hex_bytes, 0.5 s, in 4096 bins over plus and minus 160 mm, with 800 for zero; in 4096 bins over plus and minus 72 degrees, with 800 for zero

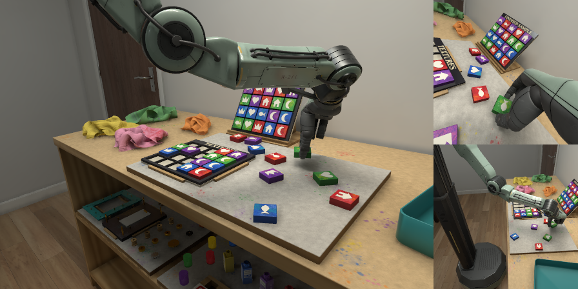R 224 279 740, -16 99 5, 26 0 96, 24, tips 20 26 149, 19 86 149, 8 52 82, -13 49 73. Base. Camera 348, -2 33 94, 100 5 0

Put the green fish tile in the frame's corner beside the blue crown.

B137AF8407E781D9E5EAA800800800800800800800800800800800800800800800
